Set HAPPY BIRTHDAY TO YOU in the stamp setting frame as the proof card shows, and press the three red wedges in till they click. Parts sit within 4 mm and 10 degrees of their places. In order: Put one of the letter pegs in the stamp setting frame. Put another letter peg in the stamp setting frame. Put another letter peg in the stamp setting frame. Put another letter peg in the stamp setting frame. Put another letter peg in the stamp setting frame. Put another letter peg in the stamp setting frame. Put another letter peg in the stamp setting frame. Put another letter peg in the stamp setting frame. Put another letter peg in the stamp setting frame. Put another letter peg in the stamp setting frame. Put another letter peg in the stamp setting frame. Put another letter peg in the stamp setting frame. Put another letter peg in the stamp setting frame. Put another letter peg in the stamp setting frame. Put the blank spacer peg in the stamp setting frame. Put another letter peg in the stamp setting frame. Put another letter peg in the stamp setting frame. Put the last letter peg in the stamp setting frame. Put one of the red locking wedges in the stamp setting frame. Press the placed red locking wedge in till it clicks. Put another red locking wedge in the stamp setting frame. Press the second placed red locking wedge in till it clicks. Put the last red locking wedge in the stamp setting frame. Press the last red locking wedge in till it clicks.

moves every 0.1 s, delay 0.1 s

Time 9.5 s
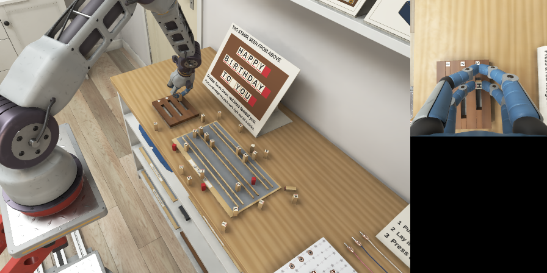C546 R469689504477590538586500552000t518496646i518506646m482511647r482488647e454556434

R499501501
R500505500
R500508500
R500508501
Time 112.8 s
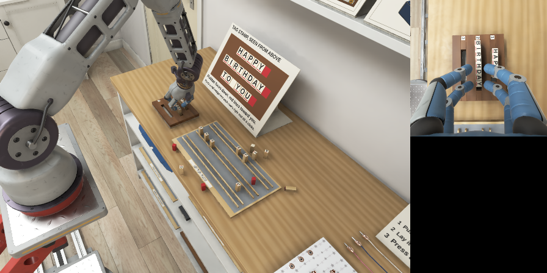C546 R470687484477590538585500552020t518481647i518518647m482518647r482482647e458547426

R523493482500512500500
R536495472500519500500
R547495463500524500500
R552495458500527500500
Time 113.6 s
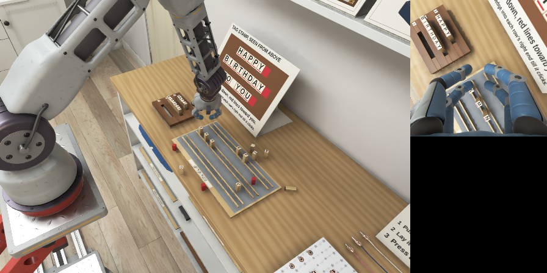C546 R504683458502590544600501494021t518481647i518518647m482518647r482481647e473541404

R554502456499528500500
R554503456499528500500
R554505457500528499500
R549505460500526499500
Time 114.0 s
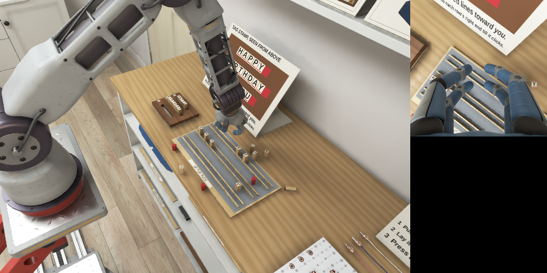C546 R527684439519590539589501455021t518481647i518518647m482518647r482481647e481543393

R542505465499522499500
R530505475499516500500
R518506487500509500500
R508506494
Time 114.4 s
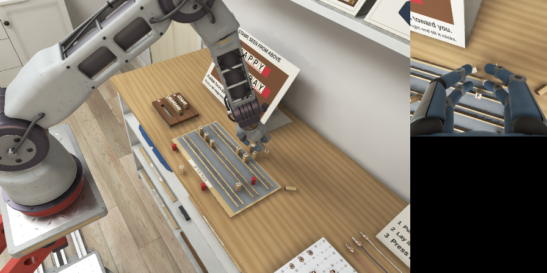C546 R543686426529590532573501432021t518481647i518518647m482518647r482481647e485547388

R503503499500501499500
hold
hold
hold
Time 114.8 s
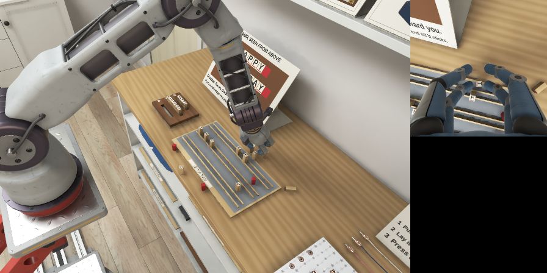C546 R544687425530590532572501431021t518481647i518518647m482518647r482481647e486547388

R500504500
R500508499
R500512499
R500513500t500502500i500498500m500498500r500502500
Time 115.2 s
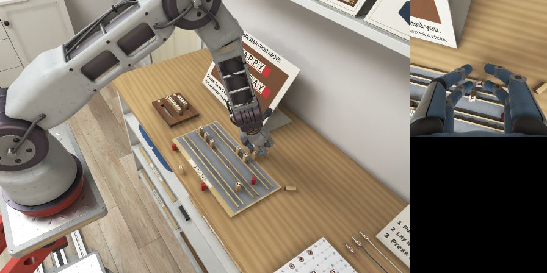C546 R544690425530590532572500431021t518481647i518518647m482518647r482481647e487550388

R500510500t500506500i500495500m500495500r500505500
R500504500i500495500m500495500
Rt500506500i500494500m500494500r500505500
R500500500t500506500i500494500m500494500r500505500
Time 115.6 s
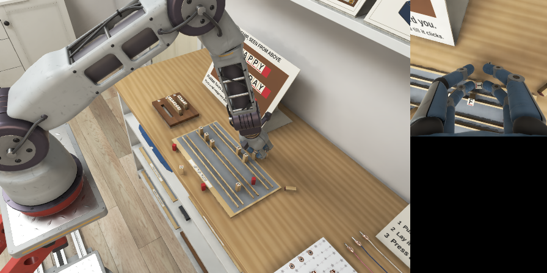C546 R544693425530590532572500431011t518487647i518514647m482514647r482485647e488552389

R500492500t500506500i500494500m500499500r500502500
R499484500t500506500i500494500r500500499
R498475501500499500500t500505500i500494500m500500499r500500499
R494472505499498500500t500503498i500495497m500491497r500508497
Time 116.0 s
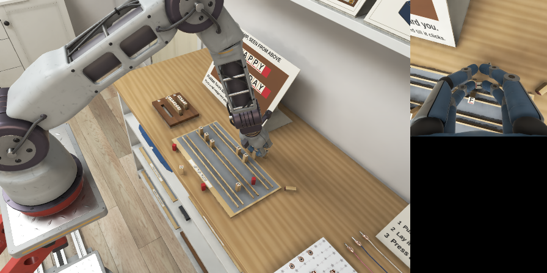C546 R544688425530590532572500431000t518494647i518508647m482513647r482486647e485547388

R484478513500493500500t500507496i500489494m500484494r500515495
R471488523500488500500t500511493i500482489m500478490r500521491
R460495531500483501500t500512493m500478489r500522490
R452495538500480500500t500511494m500479490
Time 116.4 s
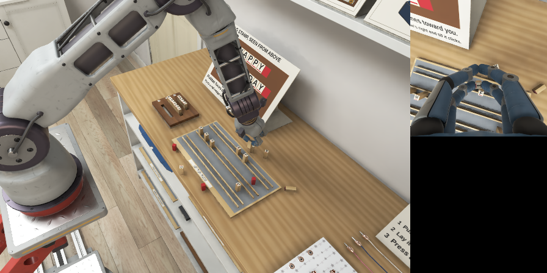C546 R535681432526590535580500440000t518495646i518506646m482511647r482488647e479540392

R449496540500479500500
R448496540500479500500
R448497540500479501500
R448499540500479501500
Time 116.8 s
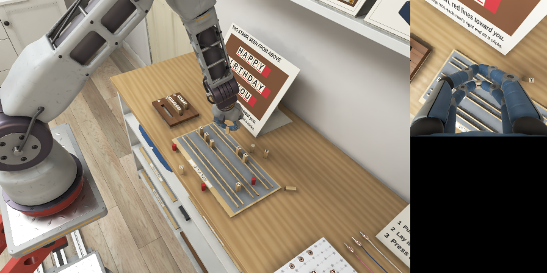C546 R514679448515590541594499466000t518495646i518506645m482511647r482488646e471537402

R449499540500478501500
R449500539501478501500
R449501539501479500500
R448502539500479500500
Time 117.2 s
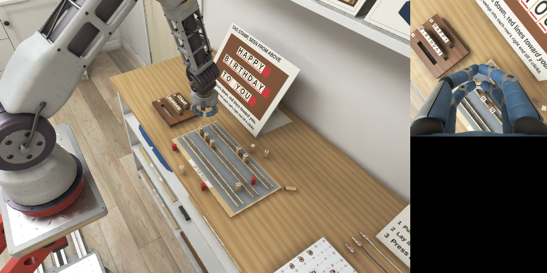C546 R492679465501590544600500497000t518495646i518506645m482511647r482488646e462537412

R448502540500478500500
R449503539500478501500
R449504538500479501500
R450505538500480501500
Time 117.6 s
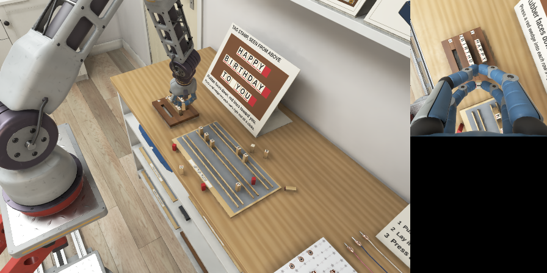C546 R470680482488590542596500528000t518495646i518506645m482511647r482488646e452539424

R456504534501482500500
R465504526501485500500
R478505516500490501500
R489508509500495501500
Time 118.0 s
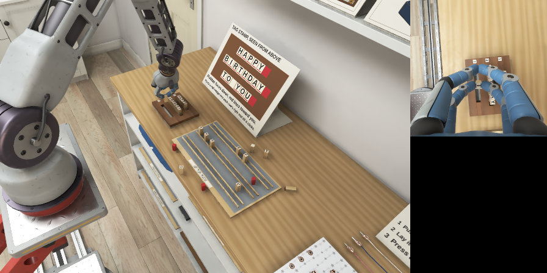C546 R453682495479590538587500550000t518495646i518506645m482511647r482488646e445543432

R497513503
R499516501
R501514500
R500509499
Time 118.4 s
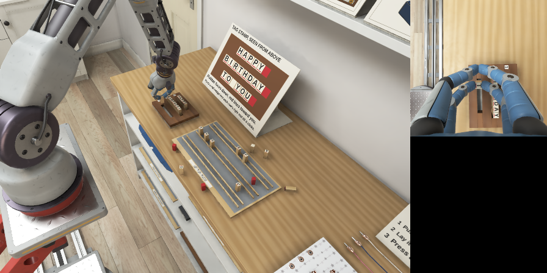C546 R451687496477590537585500552000t518495646i518506645m482511647r482488646e446548434

hold
R500501500
hold
hold
R500502499
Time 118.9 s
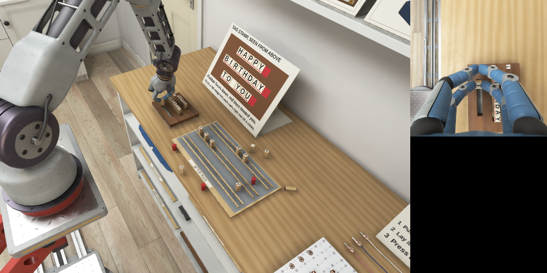C546 R452689496477590537585500552000t518495646i518506645m482511647r482488646e446549435

R501503499
R501506500
R500508500
R498509501501500498500
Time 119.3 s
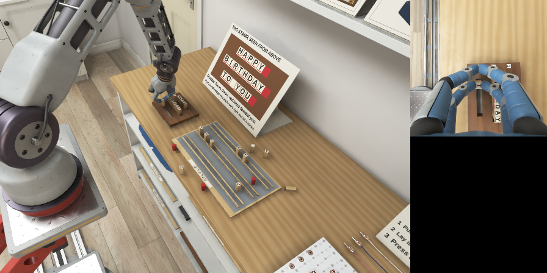C546 R452690496477590537585500552000t518495646i518506645m482511647r482488646e447550436

R498507501502500497500
R498505501502500497500
R499504500
hold
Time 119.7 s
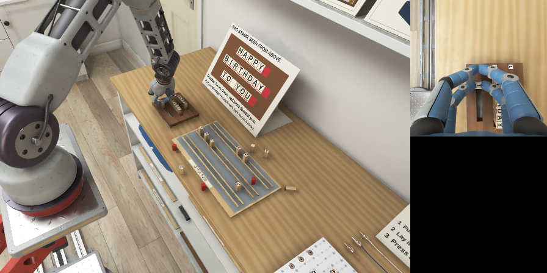C546 R451693496480590539585496552000t518495646i518506645m482511647r482488646e446551437

hold
hold
R499501500501500498500t500509495i500486492m500481491r500519491
R499501500502500497500t500501498i500495497m500490496r500510496
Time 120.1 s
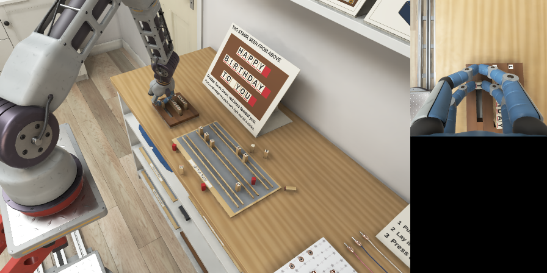C546 R451693496481590539585496552000t518495646i518506645m482511647r482488646e445551437

R498500500503500496500t500492500i500507500m500501499r500499499
R499500499503500496500t500489501i500511501m500505500r500496500
R499499499502500497500i500510502m500505500r500495501
R500497500t500497501i500505501m500502500r500498501
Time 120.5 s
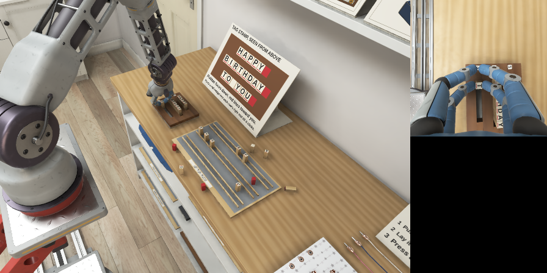C546 R451693496486589543585489551010t518486646i518512646m482515647r482486646e444550437

R500490501498500503500t500497501i500504501m500503500r500496501
R502483501496500506500t500497500i500503500
R503483498497499505500r500498500
R503487493498498502500t500499500
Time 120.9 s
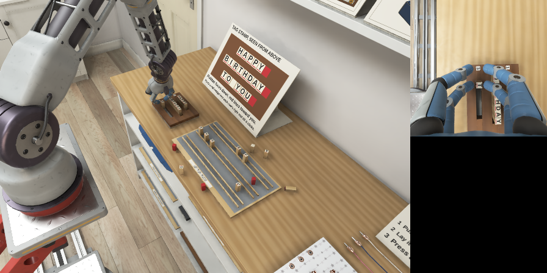C546 R451688496482590540585495552019t518482647i518517647m482518647r482482647e444547434

R505491479499493501500i500501500
R509494465500488501500
R514495450500483501500
R516495441499480501500
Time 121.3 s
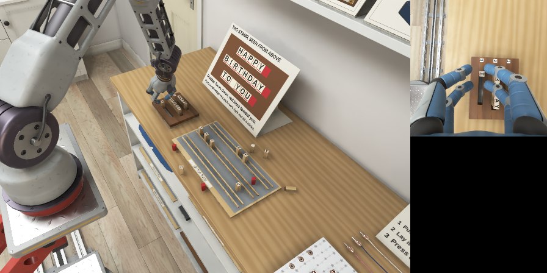C546 R454685485476590537578496562021t518482647i518518646m482518647r482482647e450542428

R518495437499479501500
R518496436499478501500
R517499436498478501500
R517500436498478501500
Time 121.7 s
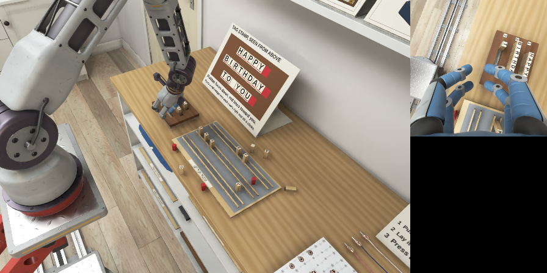C546 R460683459465590527556497583021t518482647i518518646m482518647r482482647e461539415

R518502436498478501500
R518503435499478500500
R518504435499478500500
R518505437498478500500
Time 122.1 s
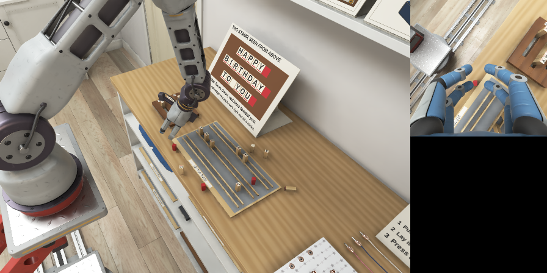C546 R467684432458590514529498596021t518482647i518518646m482518647r482482647e471538403

R516506445498481500500
R513506456498485500500
R508506472498490500500
R505507486499494500500
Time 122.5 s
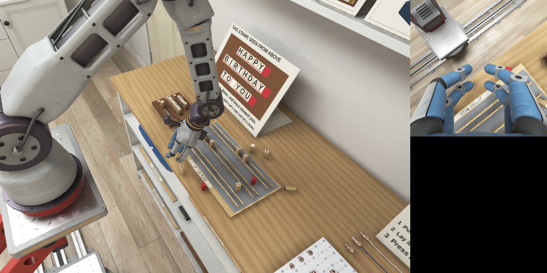C546 R473686410456590502505499600021t518482647i518518646m482518647r482482647e477540395

R502505495
hold
hold
R500509500500501500500
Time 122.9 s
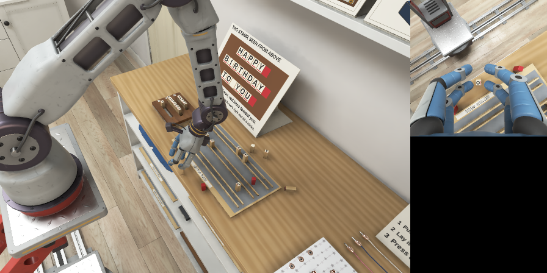C546 R474687408456590501501500600021t518482647i518519646m482518647r482482647e478541395

R499517500500502500500
R499519500
R500515500t500502500i500499500m500498500r500503500
R500510500t500505500i500495500m500495500r500506500
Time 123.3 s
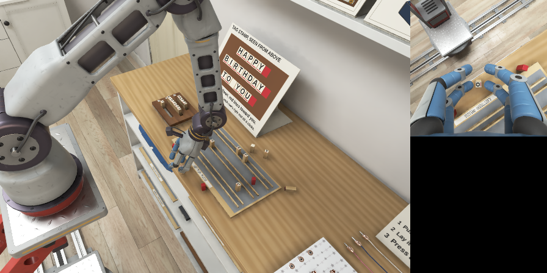C546 R473693408456590501503500600021t518482647i518518646m482518647r482482647e482546396

Rt500505500m500495500
R500501500t500505500i500495500m500495500r500506500
R501499500t500505500i500495500m500495500r500506500
R500492500t500505500i500495500m500499500r500501499
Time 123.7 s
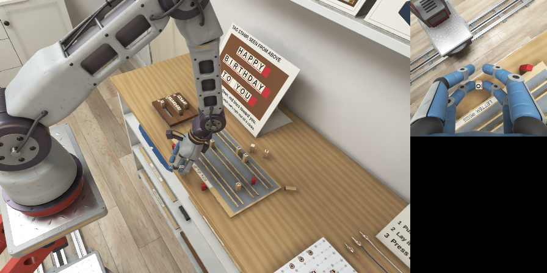C546 R474695408456590501503500600010t518488647i518513647m482514647r482487647e482547396

R500483500t500505500i500495500r500501499
R499475502500498500500t500505500i500495500
R498471507500494500500t500504500i500495500
R495474519500485500500t500501499i500498499m500496498r500503498
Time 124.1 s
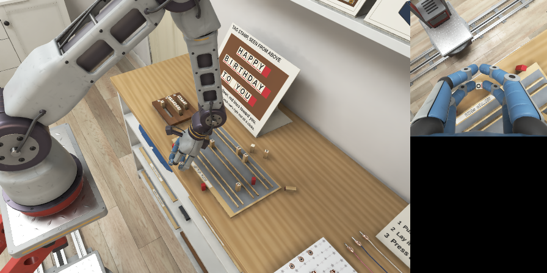C546 R473687408456590501501500600000t518494647i518508647m482514647r482487647e477540395

R492480531499475500500t500505497i500493496m500489496r500510496
R489487545499465500500t500510495i500486493m500483493r500517493
R486492553500458500500t500513493i500482490m500479490r500521490
R485496558500455500500
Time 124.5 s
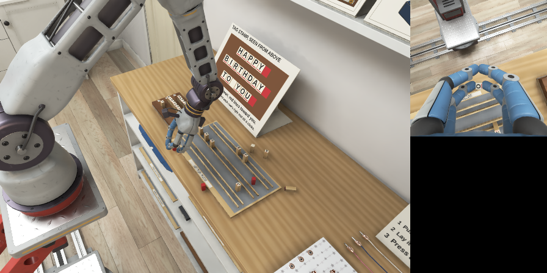C546 R470680423460590483462500592000t518495646i518506646m482512646r482488646e464538411

R485497558500455500500r500520491
R486498558500455501500t500511494i500483491
R486500558500455501500
R487502560500455500500
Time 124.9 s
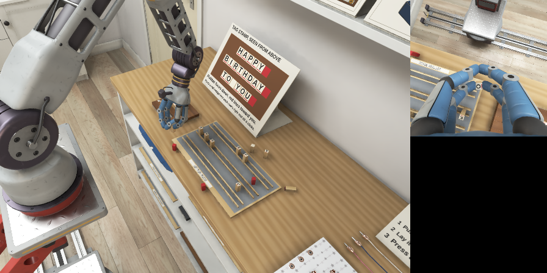C546 R464678446478590462413500550000t518496646i518506645m482512646r482489646e449544430

R487503560500455500500
R487504560500455500500
R487505559501455500500
R488506552501461500500
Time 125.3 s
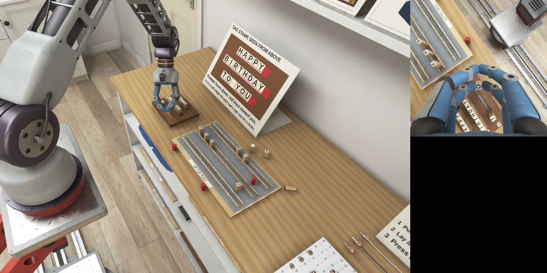C546 R460680471506590456401500487000t518496646i518506645m482512646r482489646e433553443

R491506542501469500500
R494507527501480500500
R497509513501490499500
R499514504
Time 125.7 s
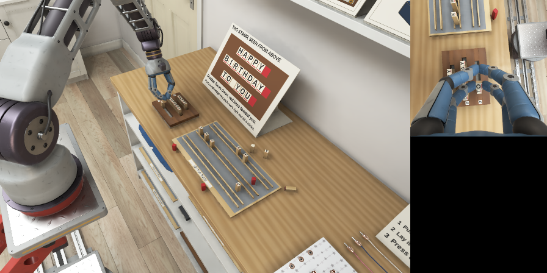C546 R457682486522590462414500449000t518496646i518506645m482512646r482489646e427558448

R500517501500499500500
R500514500
R500509500
hold
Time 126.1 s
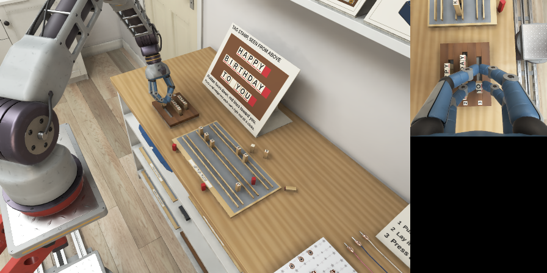C546 R457688487523590462415500448000t518496646i518506645m482512646r482489646e427562450

hold
hold
hold
R500501499
R499503499500501500500
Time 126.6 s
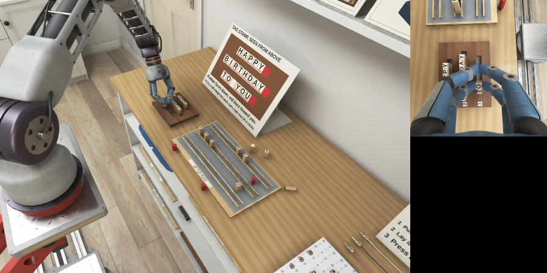C546 R457689487523590463415500448000t518496646i518506645m482512646r482489646e427562450

R499506499
R500508499
R499508500501500498500
R498507501502500497500
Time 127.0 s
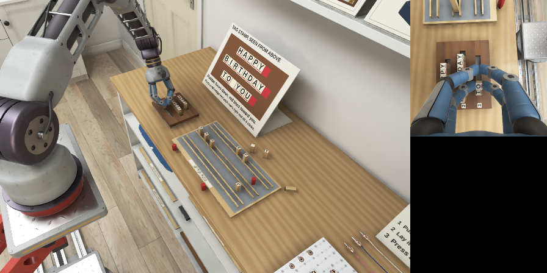C546 R457691486523590463414500449000t518496646i518506645m482512646r482489646e427564450

R497506501502500497500
R499504500
R500502500
Rm500480491
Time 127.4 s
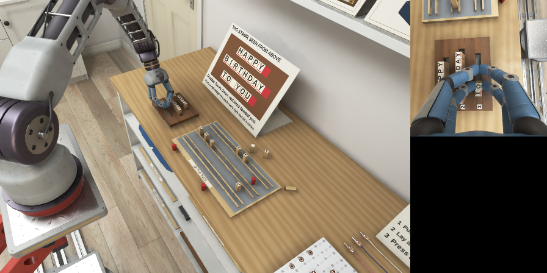C546 R456693487526590464414504449000t518496646i518506645m482512646r482489646e426565451

hold
hold
R499500500501500498500t500509495i500485492m500482492r500518492
R499500499502500497500t500501498i500495497m500491496r500509496
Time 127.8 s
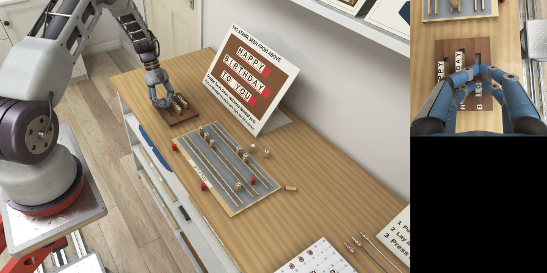C546 R456693487526590464414505449000t518496646i518506645m482512646r482489646e426564451

R499500499503500496500t500492500i500506500m500501499r500499499
R499500500503500496500t500489501i500511501m500504500r500495500
R499499500502500497500m500505501r500495501
R500497500t500497501i500505502m500502501r500498501
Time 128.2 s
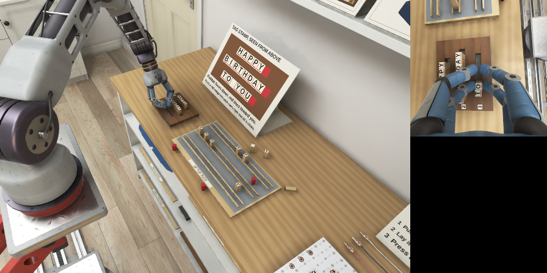C546 R456693487531590468415511449010t518487646i518512646m482515646r482485646e424563451

R501489500498500503500t500496500i500504500m500503500r500497500
R502482501496500506500t500497500i500503500m500502500
R504482500497502505500
R506487496498505502500
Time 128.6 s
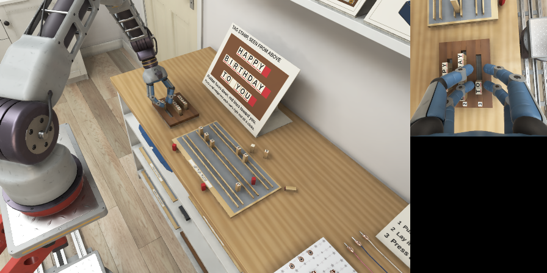C546 R456688487527590465414506449020t518482646i518518646m482518646r482482646e426560449

R517491488499515501500
R530494479500526501500
R542496471500536501500
R548496466500542500500
